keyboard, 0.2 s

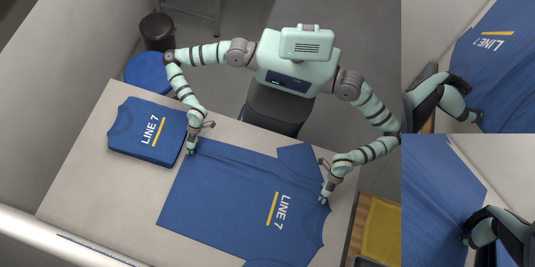R -61 1534 568, 0 100 0, -36 0 -93, 14, tips 13 29 103, 18 53 104, 4 58 104. L 508 1533 349, 0 100 -1, 36 1 93, 45, tips 13 -10 105, 18 -67 105, 4 -68 105. Base. Camera 1546, -1 92 39, 100 2 0

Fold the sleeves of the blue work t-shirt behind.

R> z24 thumb 1 -9 0 index 0 6 0 middle 0 5 0 L> x44 thumb 3 -22 -8 index -1 14 -4 middle 0 8 -1
